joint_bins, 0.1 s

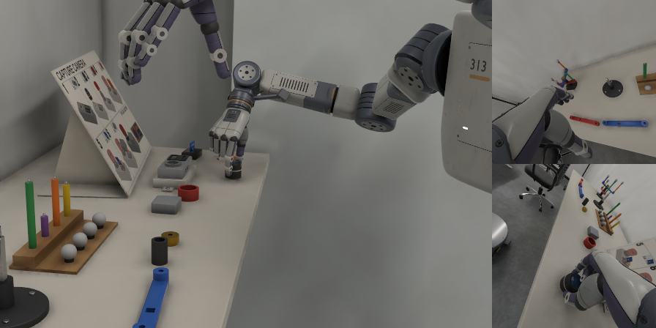R joints -41 53 62 83 98 -91 -76, 259 -640 28, 0 0 -100, 76 66 0, 21, tips 15 21 124, 15 71 126, 6 44 73, -10 40 65, -21 39 59. L joints 111 8 -84 73 -106 89 -116, 624 -38 346, 0 0 -100, -100 0 0, 96, tips 15 12 123, 21 -106 124, 4 -106 125, -13 -107 122, -28 -104 102. Torso joints 678. Camera 889 675 447, -43 -86 -27, -90 44 4

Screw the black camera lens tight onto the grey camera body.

128 128 129 128 128 127 129 14 129 129 127 129 127 127 128 128 127 128 128 127 128 128 128 128 128 128 128 128 128 128 255 128 128 128 128 128 128 128 128 128 128 128 128 128 128 128 128
